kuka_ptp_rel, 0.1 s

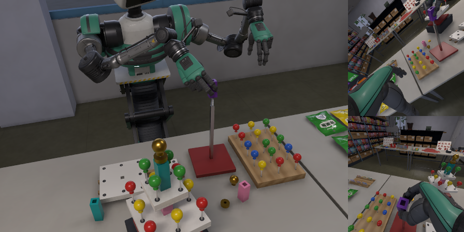R joints 89 0 -58 71 46 -73 76, 612 172 321, 4 56 -83, 100 -6 2, 21, tips 17 26 125, 24 61 126, 6 62 124, -10 42 56, -22 41 51. L joints 6 59 48 123 72 -106 9, 372 447 296, 0 0 -100, -100 -1 0, 96, tips 15 9 124, 23 -103 125, 6 -103 125, -10 -40 66, -22 -39 59. Torso joints 228. Base. Camera 1363 -95 754, -82 15 -56, 22 97 -6

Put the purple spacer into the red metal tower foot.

R: PTP_REL {A1 -0.73, A2 0.07, A3 -0.36, A4 0.34, A5 -0.57, A6 0.45, A7 0.32}
R: GRIP(5.7)
L: PTP_REL {A1 -0.01, A2 -0.07, A3 0.11, A4 0.03, A5 0.01, A6 -0.07, A7 -0.05}
